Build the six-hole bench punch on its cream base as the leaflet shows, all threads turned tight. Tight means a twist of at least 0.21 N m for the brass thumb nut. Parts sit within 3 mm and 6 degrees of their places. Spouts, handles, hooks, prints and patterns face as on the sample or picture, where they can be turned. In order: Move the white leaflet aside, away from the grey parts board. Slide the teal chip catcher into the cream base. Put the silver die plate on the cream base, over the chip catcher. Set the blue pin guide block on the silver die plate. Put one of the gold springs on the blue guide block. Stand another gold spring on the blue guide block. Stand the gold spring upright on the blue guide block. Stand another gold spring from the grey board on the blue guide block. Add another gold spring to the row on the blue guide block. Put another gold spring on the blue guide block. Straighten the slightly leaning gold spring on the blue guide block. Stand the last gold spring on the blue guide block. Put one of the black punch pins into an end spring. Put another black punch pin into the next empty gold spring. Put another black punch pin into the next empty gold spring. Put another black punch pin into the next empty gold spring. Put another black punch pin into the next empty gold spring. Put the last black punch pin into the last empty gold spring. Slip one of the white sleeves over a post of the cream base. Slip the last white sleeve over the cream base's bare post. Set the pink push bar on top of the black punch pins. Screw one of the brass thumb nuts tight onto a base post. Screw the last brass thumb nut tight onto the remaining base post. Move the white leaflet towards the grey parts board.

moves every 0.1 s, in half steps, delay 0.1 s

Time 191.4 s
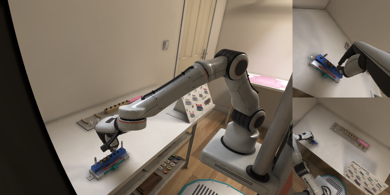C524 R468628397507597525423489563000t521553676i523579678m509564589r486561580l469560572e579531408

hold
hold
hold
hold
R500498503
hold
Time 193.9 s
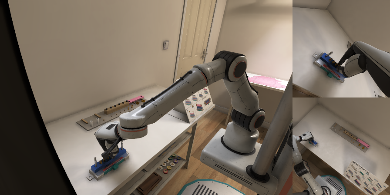C524 R468634396505597524423489562000t521553676i523579678m509564589r486561580l469560572e578532407

R511500512482500516500
R508500509486500512500
R506500505491500505500
hold
hold
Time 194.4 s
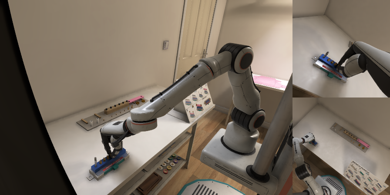C524 R469635397494599510424489564000t521553676i523579678m509564589r486561580l469560572e584526412

hold
Rt501504499i501495499
Rt500501500i500499500
Rt500499500i500501500
Rt500498500i500502500
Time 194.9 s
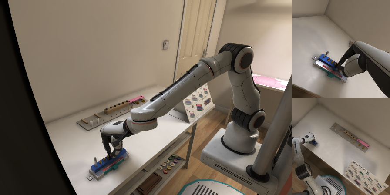C524 R469635397494599509424489564000t521553676i523579678m509564589r486561580l469560572e585526412

Rt500498500
Rt500497500i499503500
hold
Rt500499500i499503500m500498504r500498503l501498503
Rt500499500m500499505r500496505l500498505
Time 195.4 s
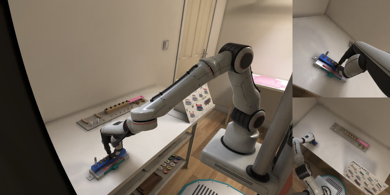C524 R469635397494599510424489564003t521549676i522582678m509564589r486561580l469560572e584526412

Ri500502500m500498510r500497509l501497508
Rm500500507r500500506l501498507
Rr500500504l501500504
Rm499500503r500500503l500500502
Rm499500503r500500503l500500503
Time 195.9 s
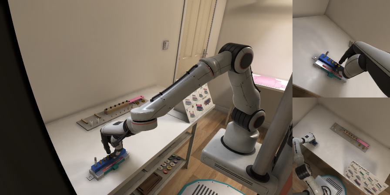C524 R469635397494599510424489564004t521548676i522585678m509563599r486558589l469556581e584526412

Rm500500503r500500503l501499503
R502492501m500500503r500500503l501500502
R502484501m500500503r500499502l501500501
R502470501
R502456501
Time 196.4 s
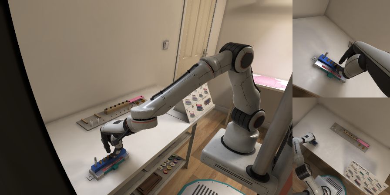C524 R469633397494599510424489564004t521548676i522585678m509562604r486557593l470556584e585525413

R509442502m500500501
R519430502
R530434504
R538454507
R539476508
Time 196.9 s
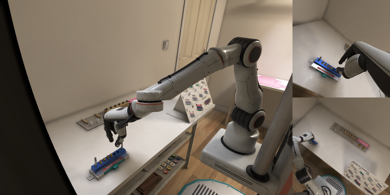C524 R473617398494599509424489564004t521548676i522585678m509562606r486557594l470556584e592520416

R532488505
R520496503
hold
R502498501500500500500
hold
hold
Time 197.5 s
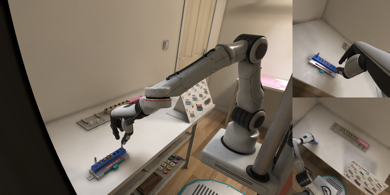C524 R479615399494599509424489564004t521548676i522585678m509562606r486557594l470556584e598517418

B500503500
B500513500
B500527500
R500500497 B500540500
B500550499
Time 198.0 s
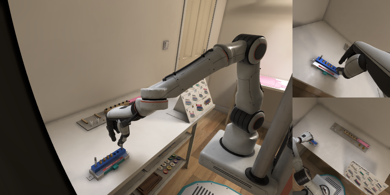C524 R475615395493599509424489564004t521548676i522585678m509562606r486557594l470556584e595517414

B500557499
B500561500
B500560500
B501557499
B501550499
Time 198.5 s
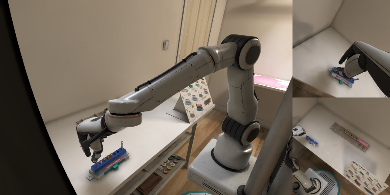C524 R453615369494599510424489564004t521548676i522585678m509562606r486557594l470556584e575517390

B500541500
B500529500
B500515500
hold
hold
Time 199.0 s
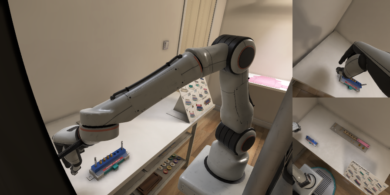C524 R442615357494599510424489564004t521548676i522585678m509562606r486557594l470556584e562517376

hold
hold
hold
hold
hold
R504496511
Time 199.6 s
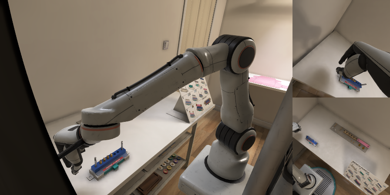C524 R443615357494599510424489564004t521548676i522585678m509562606r486557594l470556584e562517376

R505494522
R509490537
R512488553
R516484574
R520482587
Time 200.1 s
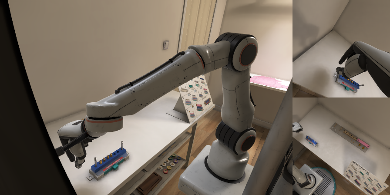C524 R444614365494599509424489564004t521548676i522585678m509562606r486557594l470556584e565515379

R523482594
R523482600
R522482604
R522486601499500502500
R522488604
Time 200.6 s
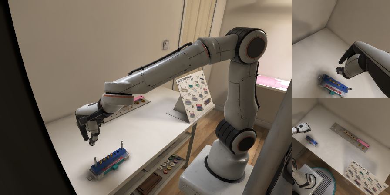C524 R449609390494599509424490564004t521548676i522585678m509562606r486557594l470556584e576511388

R522490604
R522492604
R522494601
R522496604
R522500604
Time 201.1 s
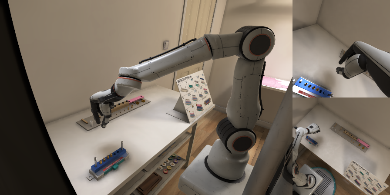C524 R455607418493599508424490564004t521548676i522585678m509562606r486557594l470556584e584510393

R524504603502502501500
R522504601
R522508604
R524510603502500501500
R524514603
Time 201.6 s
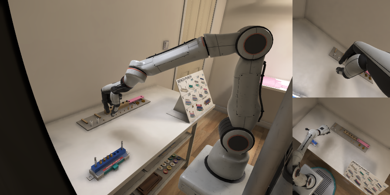C524 R460609446493599508424490564004t521548676i522585678m509562606r486557594l470556584e585510395

R522514601
R521518603
R522520601
R522522599500502503500
R522524599
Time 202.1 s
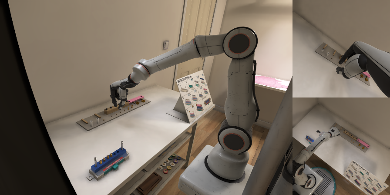C524 R466614474493600507424490564004t521548676i522585678m509562606r486557594l470556584e579511402

R522528599502500501500
R523530597
R522532599
R520532595
R521534593
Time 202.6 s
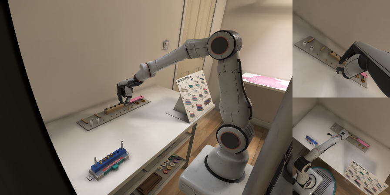C524 R471622500492599507424490564004t521548676i522585678m509562606r486557594l470556584e572516415

R518532583
R515528571
R512522556
R509514537
R504508521500500503500
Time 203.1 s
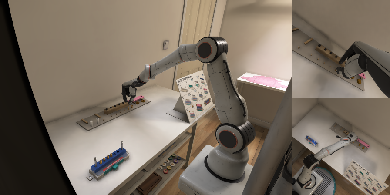C524 R475630522492599507424490564004t521548676i522585678m509562606r486557594l470556584e567522429

R501502508
hold
hold
hold
hold
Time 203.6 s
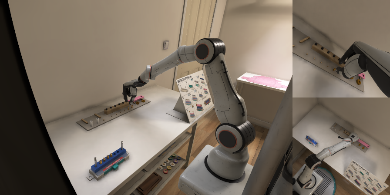C524 R476631525491599506424489564004t521548676i522585678m509562606r486557594l470556584e566524431

hold
hold
R501498496
hold
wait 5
R503504500
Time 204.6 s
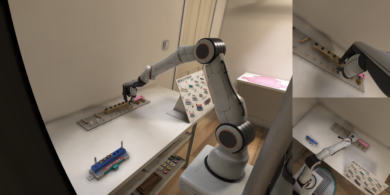C524 R475631524491599507424489564004t521548676i522585678m509562606r486557594l470556584e566524431

R503512500
R504524501501500498500
R504530501
R504532498
R502530497500502500500
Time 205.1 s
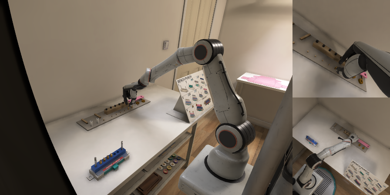C524 R476637525492599507424489564004t521548676i522585678m509562606r486557594l470556584e565525432

R501522498
R501514498500500500500
hold
hold
R501498498
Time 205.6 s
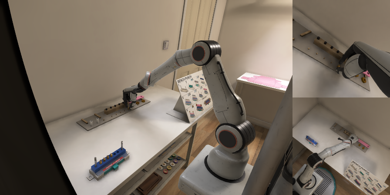C524 R476642525492599507424490564004t521548676i522585678m509562606r486557594l470556584e564526434

hold
Rt500502500i500497500
Rt500504500i500495500
Rt500504500i500495500
Rt500504500i500494500
Rt500504500i501494500
Rt501502499i501496498m500500499
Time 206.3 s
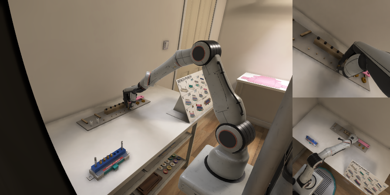C524 R476642524492599507424490564000t521551677i523581679m509562606r486557594l470556584e564526434

Rt501506498i501493497m500500496r500501497l500500498
Rt501510497i501491496m500499495r500500496l501500496
Rt501510497i501492497m500500495r500500496
Rt501510497i502491497m500500495r500500496l501501496
Rm500500496r500500496l501501496
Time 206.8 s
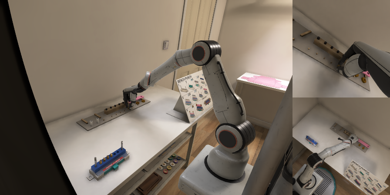C524 R476642525492599507424490564000t521552676i523578678m509562601r486557590l470556581e564526434

Rt501508498i501492498m500500496r500501496
Rt500504499i500495499m500500496r500501496l500501497
Rt500503499i500496499m500500496l500501497
R501490498m500501498r499502498l499501498
R501482498t501504499l500501500
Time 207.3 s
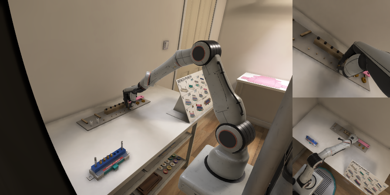C524 R476642525492599507424490564000t521552676i523579678m509562594r486558584l470558576e564526434

R500468497t501505499m500500501r499501500l500500501
R497462490
R489462466501500498500
R479474440502500497500
R469480420r500500501
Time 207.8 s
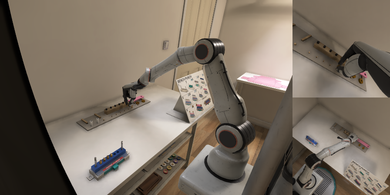C524 R475634522492599507424490564000t521552677i523579678m509563594r486559584l469558576e565523430

R470488412502500497500t501507498i501494498m500500499r500500499
R474492413504500495500i501493498m500501498r500501498l501500499
R476494420504500495500t501509497i501492497m500501496r500501497l500501498
R478492419502500497500t501510497i501491497r500501497l500501497
R479492417502500497500m500500497r500501497
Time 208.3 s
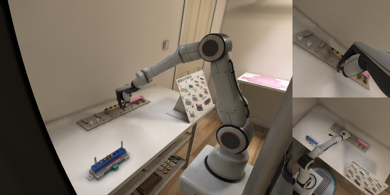C524 R468631502495599511424489564000t521552676i523579678m509563593r486560583l469558575e567518417

R481492414502500497500
R482492407502500497500
R482492400502500497500
R488492396504500495500
R492492394504500495500
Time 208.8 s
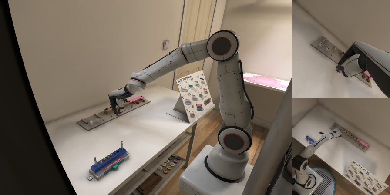C524 R462629476498599515424489564000t521553676i523578678m509564590r486560580l469559573e569514407

R496492392504500495500
R500492393502500494500
R506492393501500496500
R510492393501500496500
R515494397502500494500
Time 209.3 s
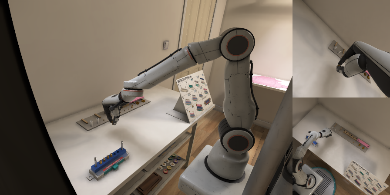C524 R461627450501598519424488564000t521553676i523578678m509564590r486560580l469559573e574512397

R516492396502498494500
R519494398502500494500
R523492396502500494500
R524494402501500493500
R525494407499500494500
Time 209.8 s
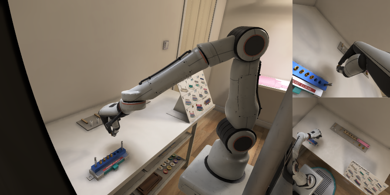C524 R466624419504597524423488563000t521553676i523578678m509564590r486560580l469559573e580511391

R522504423499500494500
R520514442
R513520467498500496500
R507522485
R504516495t501508498i501493498m500500499r499501499
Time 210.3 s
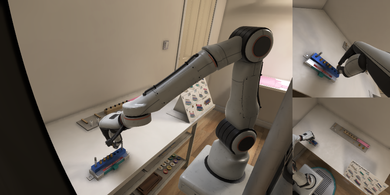C524 R470626401506596526423488563000t521553676i523578678m509564590r486560580l469559573e580511388

Rt501505499i501496499
Rt501504499m500500501r500500501l501500501
Rm500499503r500499503l501499502
Rm500499504l501499503
Rm500499504r500499503
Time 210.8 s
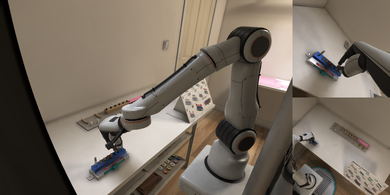C524 R471628400507597525423490563000t521552677i523579679m509564590r486561580l469559573e579511388

R500500503
R502500504
hold
hold
hold
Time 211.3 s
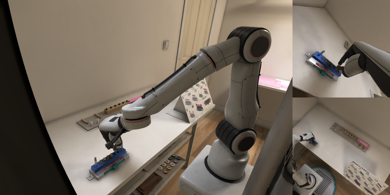C524 R471628401508597525423490563000t522552677i523579679m509562594r486559584l469558576e579511388

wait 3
R502504501
R503510500
R503516500
R503518500
R504518501502500501500
R503514500
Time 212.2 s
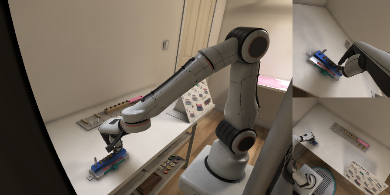C524 R471632400508597525423490563000t522552677i523579679m509562594r486559584l469558576e577511388

R501506498
R501502498
R500500497t500503499i500497499l501499501
R498500499t500501500
R500500500496500502500t499501501i499503501m499499511r500498510l501498509
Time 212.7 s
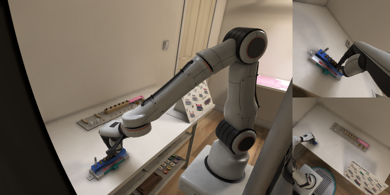C524 R471634400507596526423489563000t522556676i524575677m509562595r486559584l469558576e575512387

R502502501492500507500t499497501i499502501
R506500505486500512500t500501499i500498499m500500507r500499506l500499505
R510500510483500515500t501503499i501495498m500501497r500501497l500501497
R511502511482500516500t501505499i501493498m500500495r500500496l501501496
R508502509484500513500i501496499m500500495r500500496l501501496
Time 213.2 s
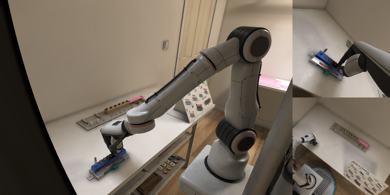C524 R471634400502598518424489564000t521556676i523576678m509562604r486557593l470556584e580511389

R506502505492500507500m500500496r500500496l501501497
Rm500500496l500501497
R502502501m500501497r500501497
R502502501500500500500
hold
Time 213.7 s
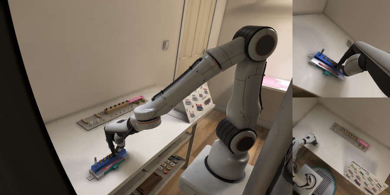C524 R472634401494599510424489564000t522558676i524574677m509562596r486558586l470558577e584510390

hold
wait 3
R500498500501500498500t500501500i500499500
R498494496502500497500t499500500i500499500
R497492495507500495500t500499500i500501500
R495492493508500493500t500498500i500502500
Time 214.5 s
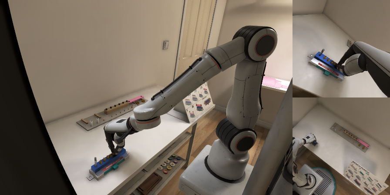C524 R472634401494599510424489564000t521558676i524574677m509563595r486558585l469558577e584510390

R493494492509500492500t500495500i499505500m500500502r500500501l500500501
R493496492509500492500t500492500i498509500m500499505r500500503l500498503
R493500492510500490500t500493501m500498506r499501505l501498505
R493500492512500491500i499507501m500498505r499501505l501498504
R493502492512500491500t500498501m500500503r500500503l501500502
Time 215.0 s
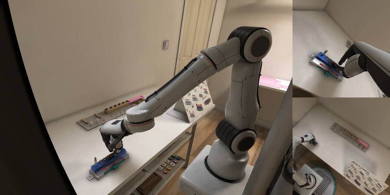C524 R470633399502598519424489564000t521550676i523581677m509562600r486558588l469556580e578511388

R495502491509498492500m500501503r500500502l500500503
R493500492509500492500r500499502
R493500492510500490500m500500502
R492500491510500490500r500499502
R493502492509500492500
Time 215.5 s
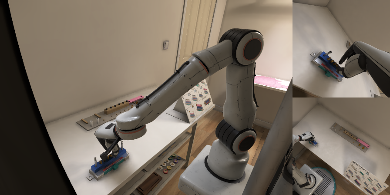C524 R468633397510595529423490562004t521548677i522585678m509562605r486558592l469555585e571513385

R496502492511500493500r500499501l501500500
R498502493508500493500
R498502496507500495500
R498504499505500497500
R498504499505500497500
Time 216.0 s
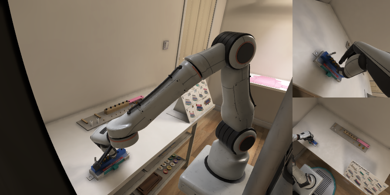C524 R467634395517592536422490562004t521548677i522585678m509562605r486557594l470555585e565515382

hold
R501500498501498498500
hold
hold
hold
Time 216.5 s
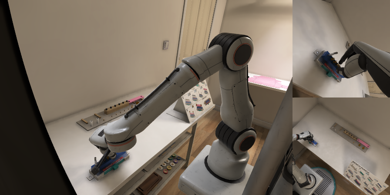C524 R467635395518590539421490561004t521548677i522585678m509562605r486557594l470555585e563516381

R502502504501502498500
R502504504502502497500
hold
hold
Rt501499500
hold
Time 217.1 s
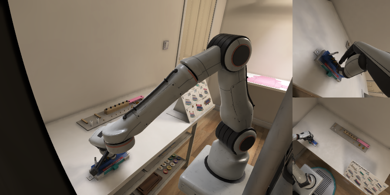C524 R467635395520589540422490561004t521548677i522585678m509562605r486557594l470555585e561517380

Rt501504500i500498500
Rt500506500i500495500
hold
Rt500506500i500495500
Rt501501500i500499500
Rt501505498i501496498m500500499r500500499l500500499
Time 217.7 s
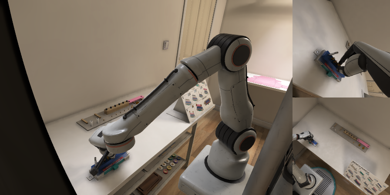C524 R467635395520589540422490561000t520553677i523581679m509562605r486557594l470555585e562517380

Rt502508497i502492497m500500496r500500496l500500497
Rt502511497i502490497m500499495l501501496
Rt502507498i501494498m500500495r500500496
Rt501504499i500497499m500500495r500500496l501501496
Rm500500496r500500496
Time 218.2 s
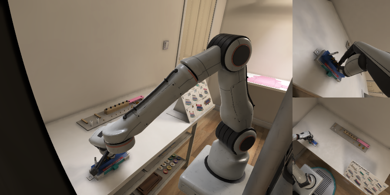C524 R467635395520589540422490561000t521554677i523580678m509561601r486557590l470556581e561517380

Rm500500496r500501496l500501497
Rm500501497l500501498
hold
R503496502496500505500
R505494504491500508500
R506494505484500513500
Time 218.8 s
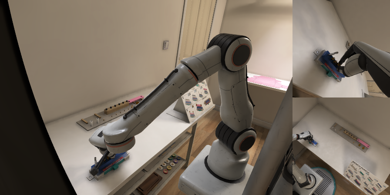C524 R467635395520590540422490561000t521553677i523580678m509563595r486558585l469558577e562516381

R505494507481498518500
R508494509477500520500t501505498r500501499
R508496509475500521500t501506498i500495499m500500499r499502499l500500499
R508498509477500520500t501505499i500496499m500500498r499502498
R508498509480500520500t501504499m500500499r500501499
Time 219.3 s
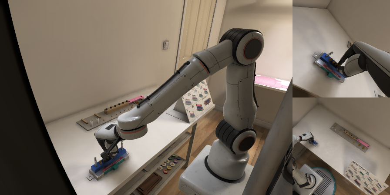C524 R468635396504597522423489563000t521553676i523580678m509563595r486559584l469558576e573512386

R508498509482500516500t501505499
R507500508486500512500t502507498i501495498m500500499r500500499l501500499
R505502507492500507500t501506498i500496498m500500498l501501499
Ri500497499m500500499l501500500
Rt501505498m500500501
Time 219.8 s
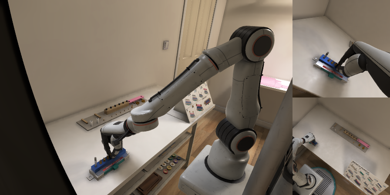C524 R468635397492599507424489564000t521553677i523579678m509563593r486559583l469558575e582510390

R502502501t501507498i501496499m500500501
Ri501494498m500500499r500501499l500500499
Rt501508498i501493498m500500497r500501498l500501498
Rt501506498i501495498m500500498
Rt500502500i500499500m500500501r500499500l501500500
